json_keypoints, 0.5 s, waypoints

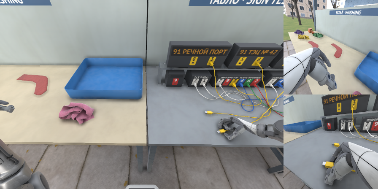R 437 -447 824, -11 63 -77, 99 17 0, 15, tips 16 29 121, 18 73 123, 7 47 80, -11 43 71. L 445 561 1046, 58 -28 -77, -43 -90 0, 15, tips 16 -28 122, 18 -73 124, 7 -47 80, -11 -44 71. Base. Head 0 46. Camera 132 0 1436, 70 0 -72, 0 -100 0
{"right": {"points": [449.7, -522.9, 916.1, 419.9, -449.7, 824.2, 454.3, -443.8, 824.3], "thumb": [16.2, 28.8, 121.4], "index": [17.8, 72.7, 123.5], "middle": [7.1, 47.1, 79.7], "ring": [-10.8, 43.1, 70.8]}, "left": {"points": [375.6, 594.0, 1138.5, 437.6, 544.8, 1046.5, 452.7, 576.8, 1046.4], "thumb": [16.1, -28.5, 121.7], "index": [17.7, -72.9, 124.0], "middle": [7.0, -47.2, 79.7], "ring": [-10.9, -43.6, 71.0]}, "base": [0.0, 0.0, 0.000], "head": [-0.001, 0.801]}

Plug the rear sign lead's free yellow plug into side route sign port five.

{"right": {"points": [449.3, -522.2, 912.1, 423.8, -448.1, 820.3, 449.5, -443.8, 820.4], "thumb": [17.0, 34.6, 122.5], "index": [18.5, 65.0, 124.4], "middle": [7.1, 47.1, 79.4], "ring": [-10.8, 43.6, 70.5]}, "left": {"points": [376.7, 593.6, 1138.2, 438.6, 544.6, 1046.1, 453.7, 576.4, 1046.0], "thumb": [16.0, -28.3, 121.7], "index": [17.7, -72.7, 124.0], "middle": [7.0, -46.8, 79.2], "ring": [-10.9, -43.7, 70.3]}, "base": [0.0, 0.1, 0.000]}
